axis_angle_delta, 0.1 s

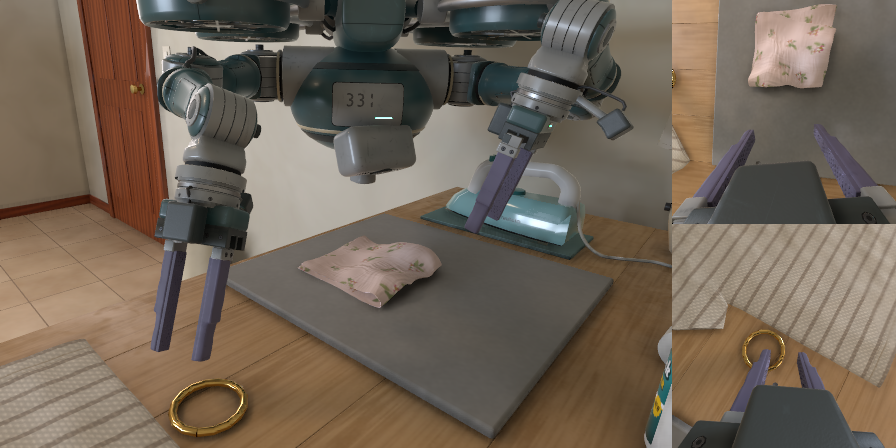R 548 -216 60, 41 -14 -90, -34 -94 0, 36. L 394 131 145, -10 -27 -96, -80 59 -8, 80. Camera 922 -82 318, -94 4 -33, 3 100 2

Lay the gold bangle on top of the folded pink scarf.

right position: 0.6 -0.1 -2.5; rotation: -0.97 0.23 0.00 0.5
left position: 0.0 0.0 0.0
